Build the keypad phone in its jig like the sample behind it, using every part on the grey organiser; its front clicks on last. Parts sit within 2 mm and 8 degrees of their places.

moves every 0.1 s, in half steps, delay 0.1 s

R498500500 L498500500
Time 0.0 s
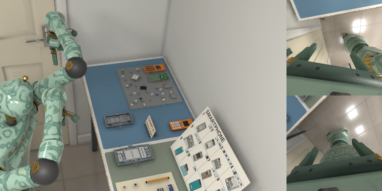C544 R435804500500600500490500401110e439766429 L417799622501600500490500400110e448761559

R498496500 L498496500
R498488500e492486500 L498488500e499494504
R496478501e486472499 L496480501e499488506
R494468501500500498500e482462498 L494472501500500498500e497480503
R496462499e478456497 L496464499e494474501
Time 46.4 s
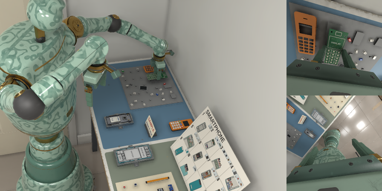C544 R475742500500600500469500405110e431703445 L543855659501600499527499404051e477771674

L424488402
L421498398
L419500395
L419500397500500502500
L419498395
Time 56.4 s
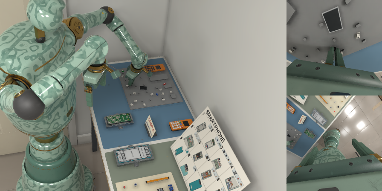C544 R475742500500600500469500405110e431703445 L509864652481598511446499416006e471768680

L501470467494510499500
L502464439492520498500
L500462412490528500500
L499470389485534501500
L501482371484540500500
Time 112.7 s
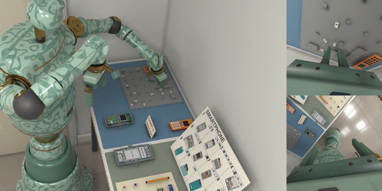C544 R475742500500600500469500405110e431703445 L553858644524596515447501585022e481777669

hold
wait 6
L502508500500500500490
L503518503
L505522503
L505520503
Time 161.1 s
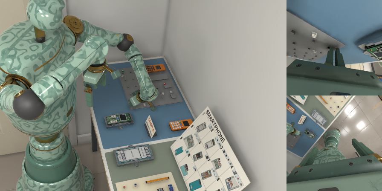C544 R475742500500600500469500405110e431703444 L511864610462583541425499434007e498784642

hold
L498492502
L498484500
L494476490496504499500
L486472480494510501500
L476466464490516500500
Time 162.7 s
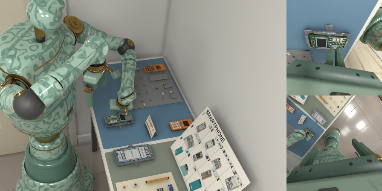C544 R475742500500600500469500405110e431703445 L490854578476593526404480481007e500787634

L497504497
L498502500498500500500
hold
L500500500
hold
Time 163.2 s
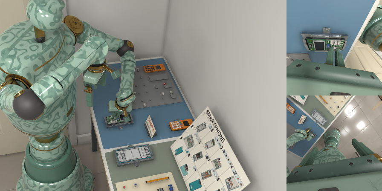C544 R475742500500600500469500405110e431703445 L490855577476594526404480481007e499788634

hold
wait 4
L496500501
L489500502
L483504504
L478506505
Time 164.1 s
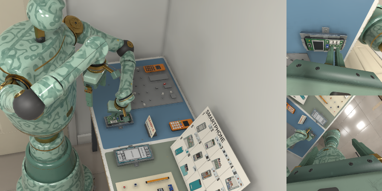C544 R475742500500600500469500405110e431703444 L487855578476594526404480481007e499788634

L483506502
L489504502
L496502501
L498502502
L498506500
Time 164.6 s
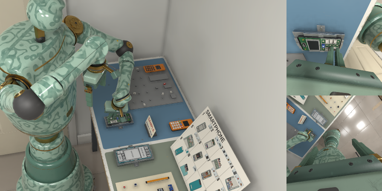C544 R475742500500600500469500405110e431703444 L485857578476594526404480481007e498789634

L500508500
L500508500
L500506500
hold
L498502500
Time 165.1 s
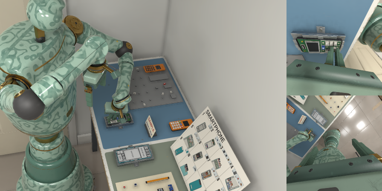C544 R475742500500600500469500405110e431703445 L485858578476594526404480481007e497790634

L500502500
hold
L502498500501500496500
L502498500502498492500
L500500500503496486500
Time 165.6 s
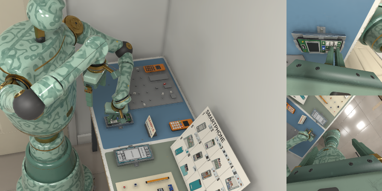C544 R475742500500600500469500405110e431703445 L486859578478594526403483481007e497790634

L498500502506494481500
L498500502506496485500
L498500502502498490500
hold
L500500502
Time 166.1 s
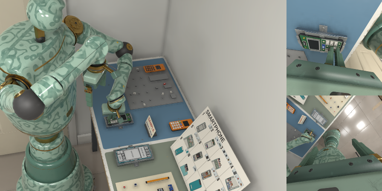C544 R475742500500600500469500405110e431703445 L485859578488595529403495477007e498790633

L500500502
L500498502500500500506
hold
hold
hold
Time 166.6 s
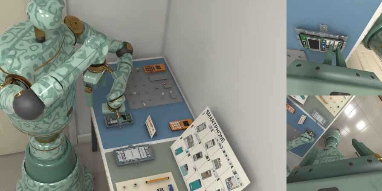C544 R475742500500600500469500405110e431703444 L485859579488595529403495477013e498790633

L498494500
L500486502500498500500
L510476510500486500500
L522472519500472500500
L541480536500454498500
L557490554500434498509
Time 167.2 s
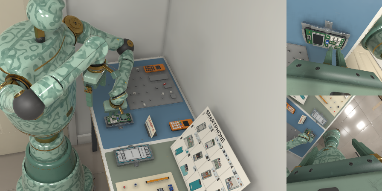C544 R475742500500600500469500405110e431703444 L489854582484595527407495462013e499785639

L573496566500414500500
L583500575500402500500
L591500578502398498500
L591500576502398498500
L593500577502398498500
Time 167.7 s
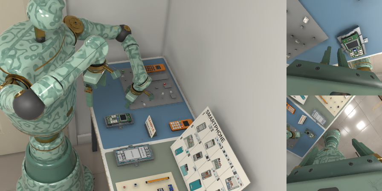C544 R475742500500600500469500405110e431703444 L514853603469595503480497402022e493776657

L595500579502398498500
L595500577502398498500
L595500577502398498500
L595500577502398498500
L593502577502402498500
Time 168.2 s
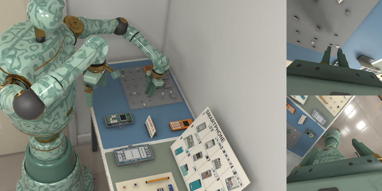C544 R475742500500600500469500405110e431703444 L541853625479595477572499430022e490773662

L578510563502418498500
L561518547502438498500
L538518529502460500500
L521514515500478500500
L509512506500490498500
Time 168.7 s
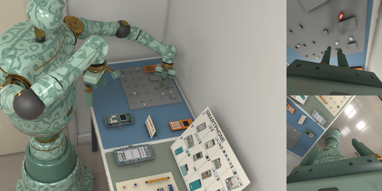C544 R475742500500600500469500405110e431703444 L556856637492595470597500477022e494776657

L504508501502496498500
hold
hold
hold
hold
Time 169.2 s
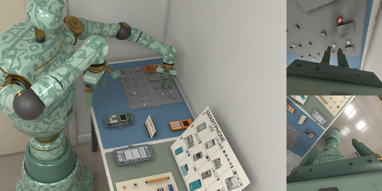C544 R475742500500600500469500405110e431703445 L557858637493595470598500479022e494776656

hold
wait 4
L498508498500500500490
L497518495
L497522493500498500500
L499520494
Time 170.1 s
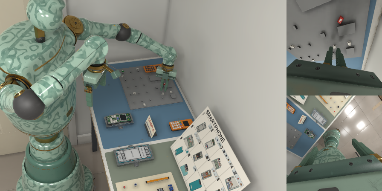C544 R475742500500600500469500405110e431703444 L556861636493595470598500479012e494778654

L499516496
L497512495
L498508498
L500504500
hold
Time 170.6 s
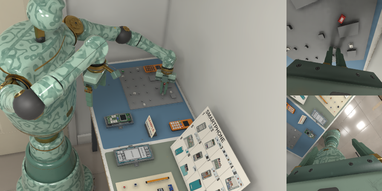C544 R475742500500600500469500405110e431703445 L556864635494595470598500480012e495780652

hold
L498500500500500500495
hold
L500498500
hold
hold
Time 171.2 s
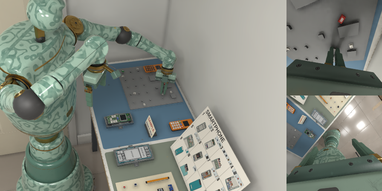C544 R475742500500600500469500405110e431703444 L556864635493595470598500480007e495780652

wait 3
L498492500
L497484497500502500500
L487476493500512500500
L475472482502524500500
L454464469506546501500
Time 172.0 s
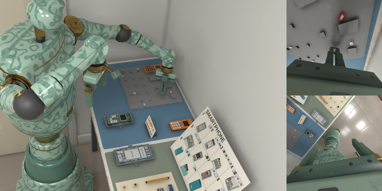C544 R475742500500600500469500405110e431703444 L554860634492595471596500473007e493777657

L435460454508566502500
L417470442510584502500
L407484433512596501500
L405494431511600498500
L407498431511602496500
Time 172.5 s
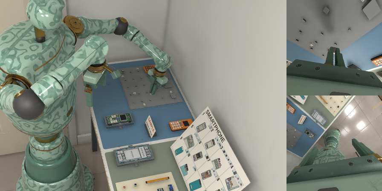C544 R475742500500600500469500405110e431703445 L531853617479598496545506411007e490773662

L409500430510602494500
L410500426508602492500
L410500426506602491500
L413498424504600491500
L417498425502598490500
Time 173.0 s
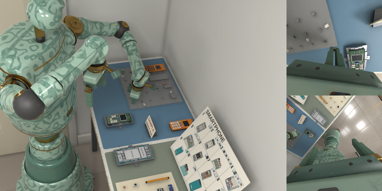C544 R475742500500600500469500405110e431703445 L506853597496598517452514413007e493779656

L419500426498596489500
L430500437498580491500
L446500451497560493500
L466504468497538497500
L481510483498522500500
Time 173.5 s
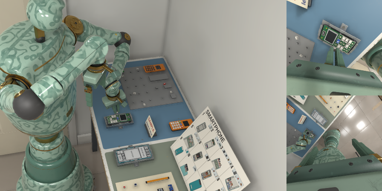C544 R475742500500600500469500405110e431703445 L490853583515598512410518460007e495787646

L490508491500510500500
L495504497500504500500
L498502500
hold
L500500500
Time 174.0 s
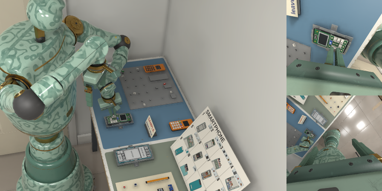C544 R475742500500600500469500405110e431703445 L488855581516598511407518467007e494788645

hold
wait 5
L491502502
L482504506500502498500
L480506506
L485508505
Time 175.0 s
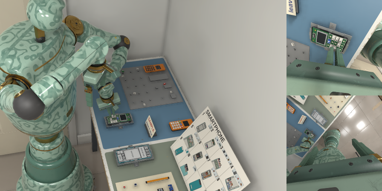C544 R475742500500600500469500405110e431703444 L485856582517598511407519468007e493789645

L491506502
L496504501
L498506500
L498510500
L500510500
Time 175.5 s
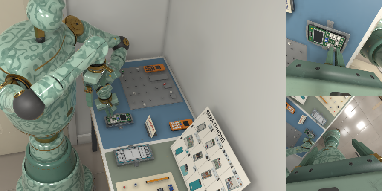C544 R475742500500600500469500405110e431703444 L484858582516598511407519468007e492791645

L500506500
hold
L498500500
L498500500
L498500502500500502500
L498500500497502505500
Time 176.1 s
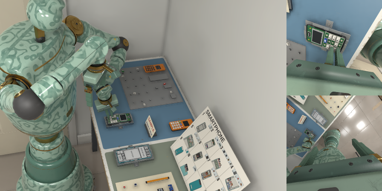C544 R475742500500600500469500405110e431703445 L484859582515598510407518468007e492791645

L498500500496502507500
L500500500497504514500
L500500502496506519500
L500500502494504515500
L500500502496502509500
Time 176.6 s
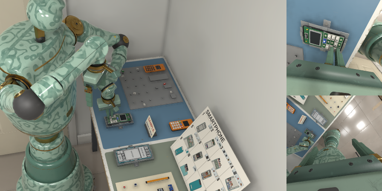C544 R475742500500600500469500405110e431703444 L484859582504600506404505471007e492788648

hold
L500500502
hold
L500500502500500500505
hold
hold
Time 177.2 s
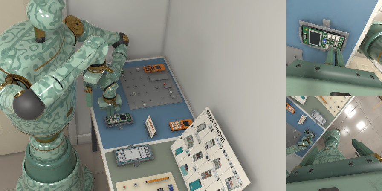C544 R475742500500600500469500405110e431703444 L484859582502600505404503472012e492788649

hold
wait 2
L498492500
L500484502
L512476509502498500500
L529472517505496503500
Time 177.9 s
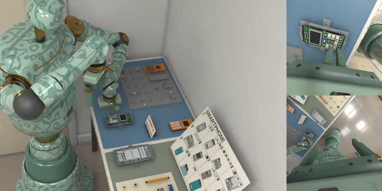C544 R475742500500600500469500405110e431703445 L484857583502600505404503471012e492786650

L552480531507494504500
L574490544511492505510
L592494556513490507500
L606496564515488507500
L610498566515488507500
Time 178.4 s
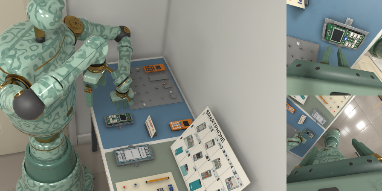C544 R475742500500600500469500405110e431703444 L507853596495599516407501463022e494778654

L605500563515488507500
L586508553513490507500
L569516540509494504500
L543518526506496501500
L523514516504498501500
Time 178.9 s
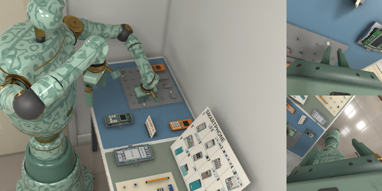C544 R475742500500600500469500405110e431703444 L528856609487596524410499456022e497777651

L511510507
L505506503
hold
hold
L498500500
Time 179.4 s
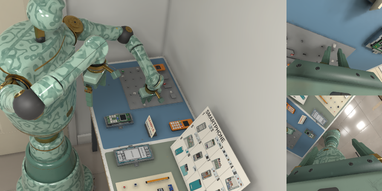C544 R475742500500600500469500405110e431703445 L530858610487596525410499456022e497777650

hold
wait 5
L498508502500500500490
L497518505
L496522507
L497520505500502500500
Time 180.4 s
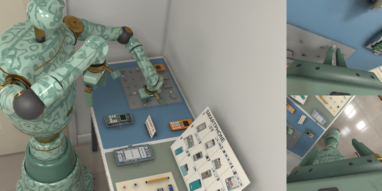C544 R475742500500600500469500405110e431703444 L530861611486596525410499456012e497779649

L497516503
L497512503
L498508502
hold
L500502500
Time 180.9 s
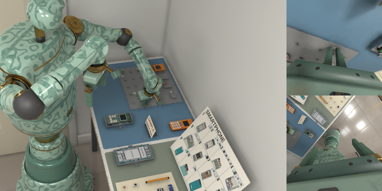C544 R475742500500600500469500405110e431703444 L529864611487596525410499457012e496781649

L500500500500500500495
hold
hold
hold
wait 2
L498492500
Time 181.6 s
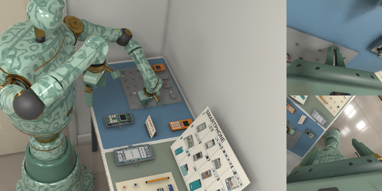C544 R475742500500600500469500405110e431703444 L529864611487596525410499457007e496781649

L496486499
L488478491498500498500
L476470480497502493500
L455462465496504491500
L436462450494508488500
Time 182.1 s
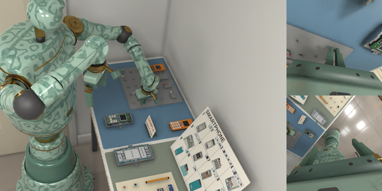C544 R475742500500600500469500405110e431703444 L523857607491597524409502458007e496778653

L418472436491508486500
L406484427489510483500
L401494424489510483500
L406498425489508483500e509528463
L422500437491508486500e509526461
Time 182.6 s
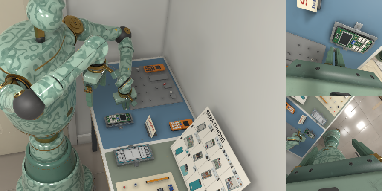C544 R475742500500600500469500405110e431703445 L499853588510598515407514466007e496781649

L439500453492506490500
L460506470495504495500
L477510482497502497500
L490508491
L495506497
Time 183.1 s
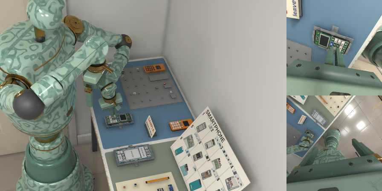C544 R475742500500600500469500405110e431703444 L489855580516598510407518468007e496787643

L498502500500502498500
hold
L500500500500500500500
hold
hold
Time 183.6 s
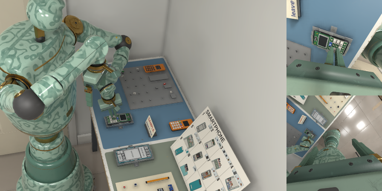C544 R475742500500600500469500405110e431703444 L488855580516598510407519469007e496787643

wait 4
L491500502
L483500502
L474504504
L468506505
L474506504
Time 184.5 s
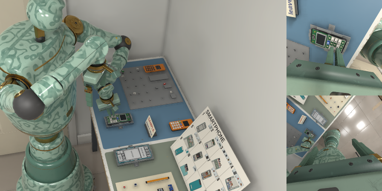C544 R475742500500600500469500405110e431703444 L484856580516598510407519469007e495789643

L485504503
L491504502
hold
L498504502
L498508500
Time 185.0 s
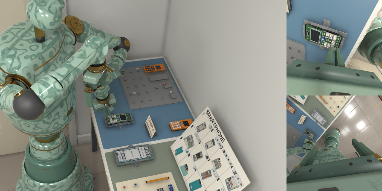C544 R475742500500600500469500405110e431703444 L481857581516598510407519469007e494790643

L500510500
L500506500
L500502500
L500502500
L498500500
